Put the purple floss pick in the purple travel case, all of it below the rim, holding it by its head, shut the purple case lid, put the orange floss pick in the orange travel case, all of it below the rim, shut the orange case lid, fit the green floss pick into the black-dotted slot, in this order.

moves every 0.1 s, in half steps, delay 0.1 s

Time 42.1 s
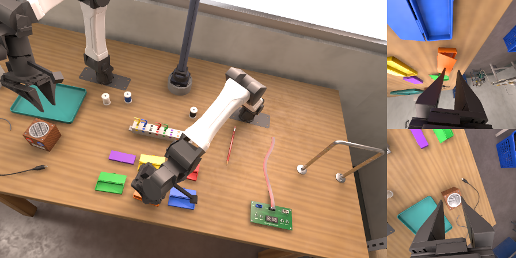C557 R416666362501593463454467418040 L490704311439579497472475407026

L503532503500502497500
L503538503502502496500
L501538502503500495500
L504536502
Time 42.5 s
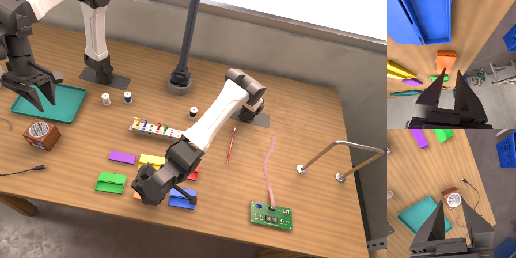C557 R416666362501593463454467418040 L490706311439579497472475407026

L504532502
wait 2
L498490501500500497500
L494454508498500501496
L502446537503498497500
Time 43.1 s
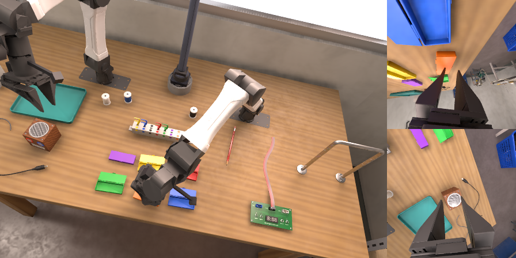C557 R416666362501593463454467418040 L490705311439579497472475407025

L513446575509494492500
L518440610511492488500
L524438631513492487496
L527442639513492487500
